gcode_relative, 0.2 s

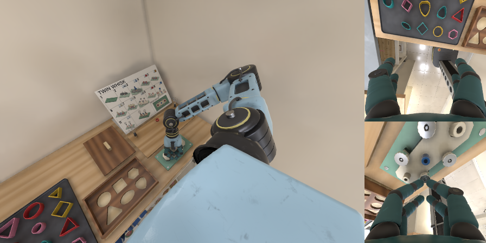R 286 -274 75, -18 24 -95, -79 -61 0, 4, tips 19 -10 131, 19 10 131, -19 10 131, -19 -10 131. L 328 363 289, 0 0 -100, 0 -100 0, 112, tips 19 66 131, 19 -66 131, -19 -66 131, -19 66 131. Base. Head -56 51. Camera 95 -63 688, 35 -53 -77, -83 -56 0

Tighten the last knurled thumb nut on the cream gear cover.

T1 G91 G1 X-0.8 Y-1.2 Z-10.4 A0.1 B0.0 C5.2 S4.2
